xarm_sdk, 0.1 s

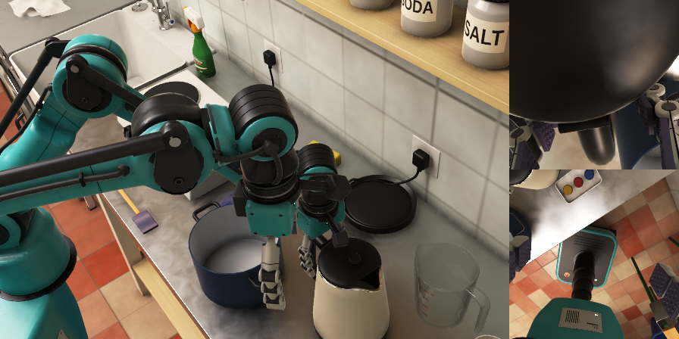R 576 50 1303, 0 0 -100, 0 -100 0, 116. L 594 305 996, 0 0 -100, -71 -71 0, 63. Camera 710 -437 1960, -22 70 -68, 98 18 -13
right.set_servo_cartesian([576.5, 50.5, 1302.5, 179.9, 0.1, 0.0])
right.set_gripper_position(850)
left.set_servo_cartesian([593.7, 304.9, 996.3, -179.8, 0.1, -44.9])
left.set_gripper_position(459)

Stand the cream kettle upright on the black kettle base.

right.set_servo_cartesian([576.7, 50.7, 1302.4, 179.9, 0.1, 0.0])
left.set_servo_cartesian([594.3, 305.7, 996.0, -179.8, 0.1, -44.9])
left.set_gripper_position(166)
